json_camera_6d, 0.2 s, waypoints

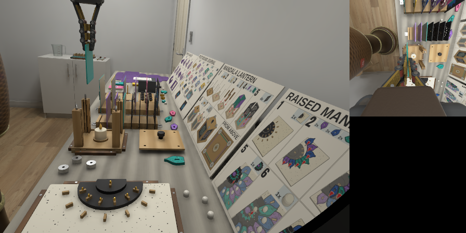R -268 -224 703, -9 93 35, 99 4 16, 2. Base. Camera 359, 9 -94 -34
{"arm": {"position": [-0.268, -0.224, 0.703], "rotation": [-0.137, -0.361, 0.922, 0.986, 0.037, 0.160], "gripper": 0.002}, "base": [0.000, 0.000, 0.000]}

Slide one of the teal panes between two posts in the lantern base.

{"arm": {"position": [-0.271, -0.200, 0.663], "rotation": [-0.138, -0.350, 0.927, 0.986, 0.041, 0.162], "gripper": 0.000}, "base": [0.000, 0.000, 0.000]}
